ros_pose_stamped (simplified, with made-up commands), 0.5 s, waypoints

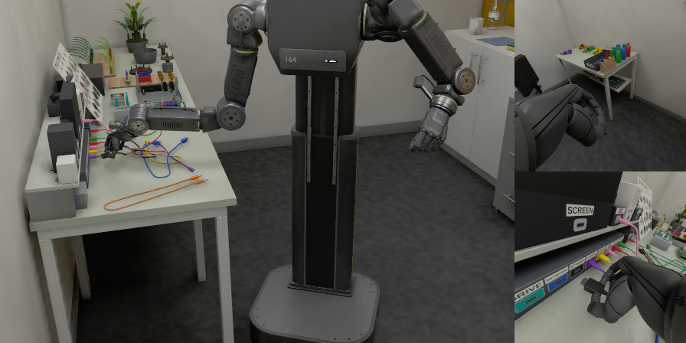R 164 -686 46, 31 -32 -90, -68 -74 3, 8, tips 16 25 91, 15 52 92, 6 38 52, -8 34 48, -18 33 44. L 420 304 261, 4 -50 -87, -100 -9 0, 0, tips 14 -36 90, 16 -45 92, 5 -37 57, -8 -35 51, -18 -34 46. Base. Camera 1820 343 827, -87 -27 -41, -28 96 -3
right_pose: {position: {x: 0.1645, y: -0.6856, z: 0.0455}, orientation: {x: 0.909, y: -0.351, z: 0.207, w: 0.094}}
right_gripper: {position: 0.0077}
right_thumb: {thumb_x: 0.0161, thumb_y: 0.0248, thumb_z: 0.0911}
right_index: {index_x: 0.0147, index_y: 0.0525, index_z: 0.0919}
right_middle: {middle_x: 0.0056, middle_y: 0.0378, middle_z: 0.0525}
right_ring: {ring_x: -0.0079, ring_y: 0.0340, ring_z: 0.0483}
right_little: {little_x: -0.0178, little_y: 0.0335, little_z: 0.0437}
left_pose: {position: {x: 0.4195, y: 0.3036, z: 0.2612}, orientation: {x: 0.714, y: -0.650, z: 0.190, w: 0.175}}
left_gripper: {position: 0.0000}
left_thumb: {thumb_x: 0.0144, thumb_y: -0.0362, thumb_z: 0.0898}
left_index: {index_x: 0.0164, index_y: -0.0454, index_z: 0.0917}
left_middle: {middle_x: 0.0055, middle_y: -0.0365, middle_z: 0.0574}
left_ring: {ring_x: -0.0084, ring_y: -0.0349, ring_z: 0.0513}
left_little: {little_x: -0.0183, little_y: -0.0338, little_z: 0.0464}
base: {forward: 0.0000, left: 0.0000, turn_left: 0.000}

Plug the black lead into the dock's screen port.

right_pose: {position: {x: 0.1641, y: -0.7186, z: 0.0217}, orientation: {x: 0.849, y: -0.482, z: 0.173, w: 0.129}}
right_gripper: {position: 0.0000}
right_thumb: {thumb_x: 0.0180, thumb_y: 0.0490, thumb_z: 0.0753}
right_index: {index_x: 0.0208, index_y: 0.0282, index_z: 0.0735}
right_middle: {middle_x: 0.0056, middle_y: 0.0379, middle_z: 0.0522}
right_ring: {ring_x: -0.0084, ring_y: 0.0346, ring_z: 0.0477}
right_little: {little_x: -0.0178, little_y: 0.0345, little_z: 0.0426}
left_pose: {position: {x: 0.4195, y: 0.3030, z: 0.2613}, orientation: {x: 0.714, y: -0.651, z: 0.190, w: 0.175}}
left_thumb: {thumb_x: 0.0146, thumb_y: -0.0383, thumb_z: 0.0887}
left_index: {index_x: 0.0160, index_y: -0.0427, index_z: 0.0905}
base: {forward: 0.0001, left: -0.0001, turn_left: 0.000}
